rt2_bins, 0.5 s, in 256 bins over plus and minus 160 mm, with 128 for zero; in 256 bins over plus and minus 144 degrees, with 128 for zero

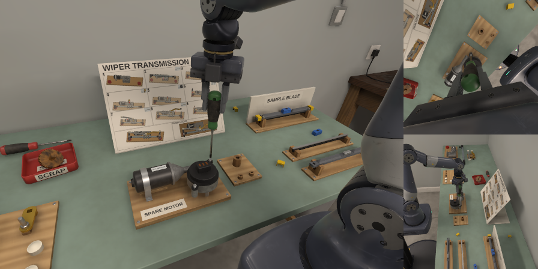R 419 114 1107, -1 1 -100, -64 -77 0, 33. Base. Camera -22 348 1359, 75 -35 -56, -40 -92 4

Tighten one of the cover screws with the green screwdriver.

0 128 128 121 128 128 106 200 128 128 128
